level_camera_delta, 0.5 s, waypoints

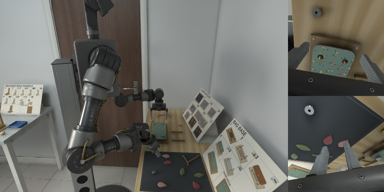R 53 628 783, 40 88 27, -61 3 79, 33. L 108 648 1241, -1 100 -6, 100 0 -9, 110. Base. Camera 714, -1 34 94, 100 2 0

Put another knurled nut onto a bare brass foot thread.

R482535435500506506500 L500500500 B500500500
